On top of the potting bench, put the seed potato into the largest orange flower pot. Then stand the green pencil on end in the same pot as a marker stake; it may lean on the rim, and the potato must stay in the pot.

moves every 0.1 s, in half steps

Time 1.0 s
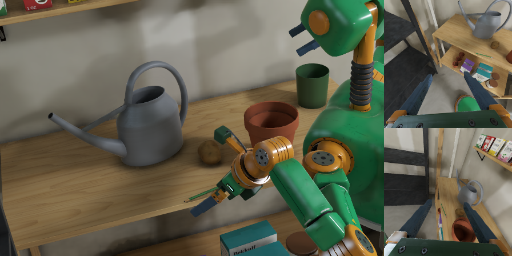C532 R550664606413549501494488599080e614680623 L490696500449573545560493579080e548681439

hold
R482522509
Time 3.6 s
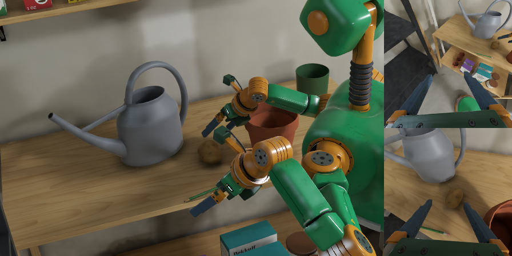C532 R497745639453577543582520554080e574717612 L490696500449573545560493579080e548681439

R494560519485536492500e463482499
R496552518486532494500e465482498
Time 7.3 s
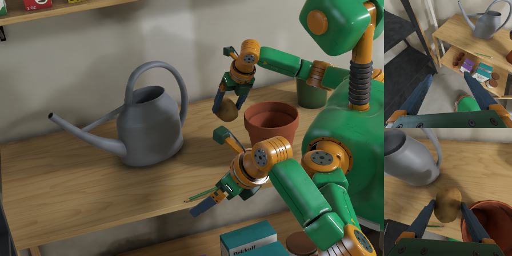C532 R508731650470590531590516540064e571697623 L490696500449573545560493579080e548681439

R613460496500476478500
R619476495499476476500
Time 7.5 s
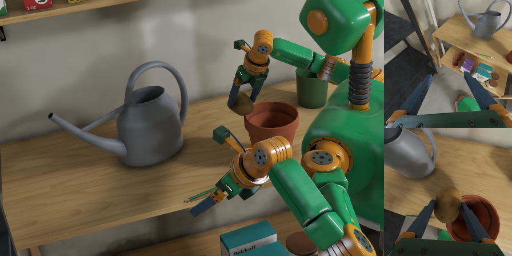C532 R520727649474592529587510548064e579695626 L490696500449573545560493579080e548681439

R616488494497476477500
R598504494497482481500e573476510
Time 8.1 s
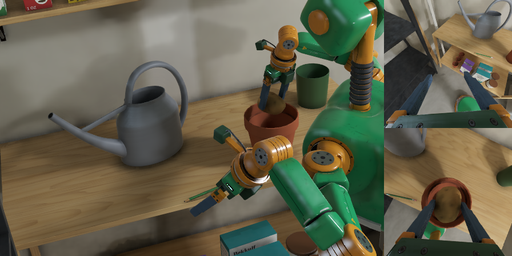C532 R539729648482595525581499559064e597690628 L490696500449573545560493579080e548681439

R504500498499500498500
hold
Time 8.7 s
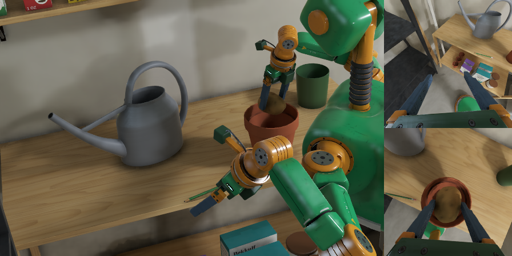C532 R539729648483595525581499559064e597690628 L490696500449573545560493579080e548681439

hold
hold
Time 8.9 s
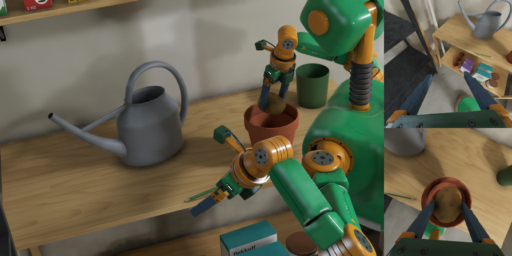C532 R539729648483595525581499559064e596690628 L490696500449573545560493579080e548681439

hold
R503530496496500497500
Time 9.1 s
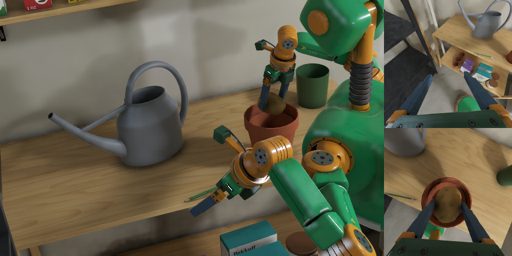C532 R539729648483595525581499559064e596690628 L490696500449573545560493579080e548681439

R503564496493500495500
R501580497490500494500
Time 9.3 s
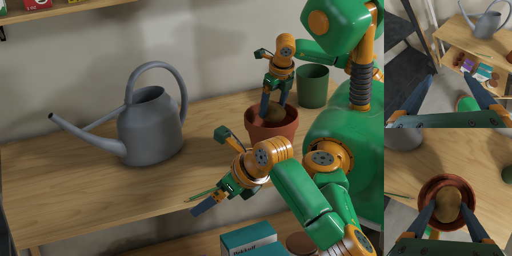C532 R539738648485597521581499559064e596692627 L490696500449573545560493579080e548681439

R501578497490500494500
R503578496492500493500
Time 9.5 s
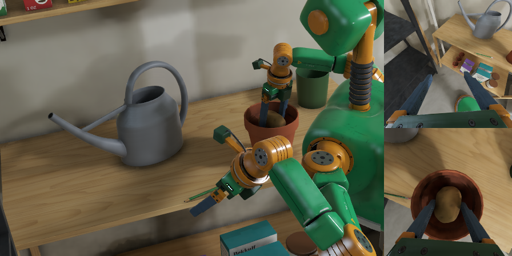C532 R539746648488598517581499559064e595695627 L490696500449573545560493579080e548681439

R502576495492500493500
R502570495494500497500
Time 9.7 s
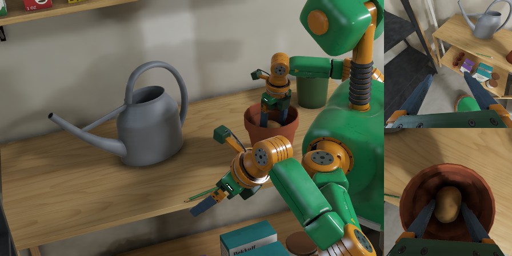C532 R539755647491599514581499559064e594698626 L490696500449573545560493579080e548681439

R501564497496498497500
R501550497
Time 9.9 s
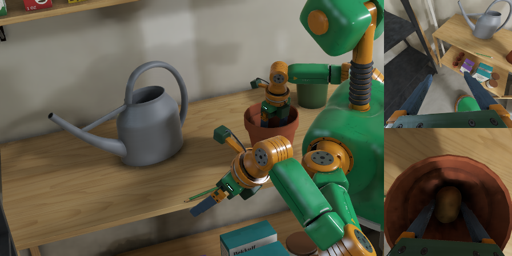C532 R539761648492599513581499559064e593700625 L490696500449573545560493579080e548681439

R501538497500500500500
R501528497
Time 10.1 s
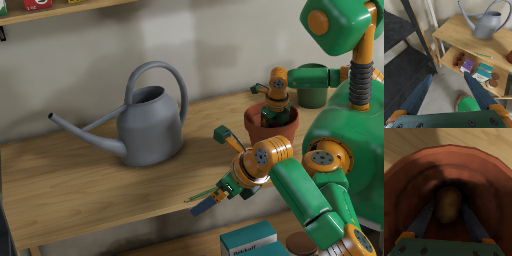C532 R539765647491599513581499559064e592702625 L490696500449573545560493579080e548681439

R502524499
R502512499
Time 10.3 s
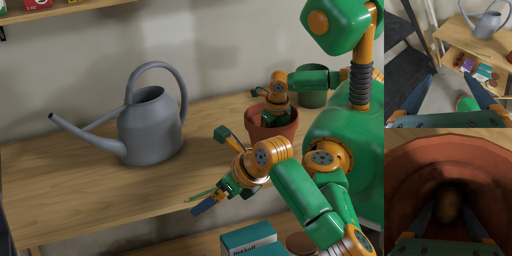C532 R539767648491599513581499559064e592703624 L490696500449573545560493579080e548681439

hold
hold
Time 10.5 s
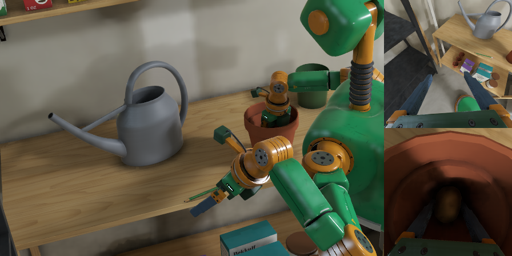C532 R539767647491599513581499559064e592703624 L490696500449573545560493579080e548681439

R502502499500500500510
R502502499500500500506
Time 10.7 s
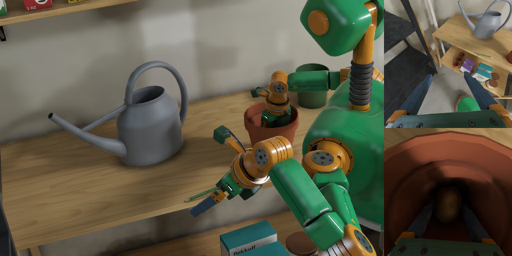C532 R539767647491599513581499559073e592703624 L490696500449573545560493579080e548681439

hold
hold
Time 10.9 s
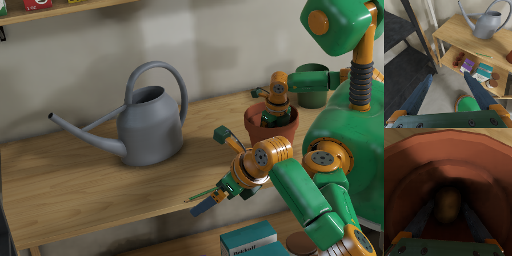C532 R539768648491599513581499559070e592703624 L490696500449573545560493579080e548681439

hold
hold
R501472497
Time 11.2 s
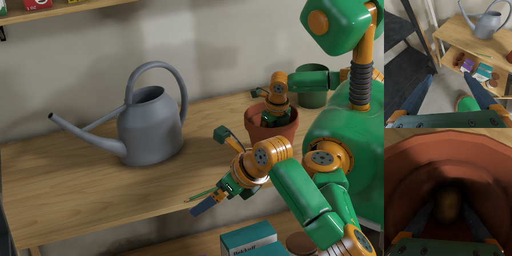C532 R539768648491599513581499559070e592703624 L490696500449573545560493579080e548681439

R500442500
R500414500500498500500
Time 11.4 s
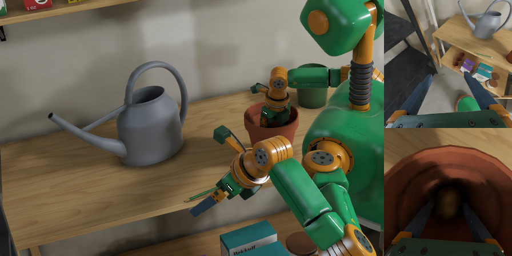C532 R538762647491599513581499559070e593701625 L490696500449573545560493579080e548681439

R500402500500494500460
R500402500501480502460
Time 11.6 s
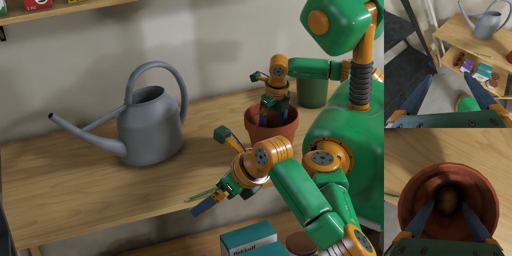C532 R538752647491599513580499561064e593698626 L490696500449573545560493579080e548681439

R498410496502468504460
R495414494502462504479
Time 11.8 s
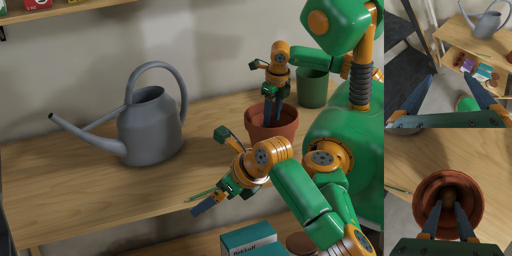C532 R538742647488598513572500569026e594694627 L490696500449573545560493579080e548681439

R491416491502460504500
R482420482502460504500
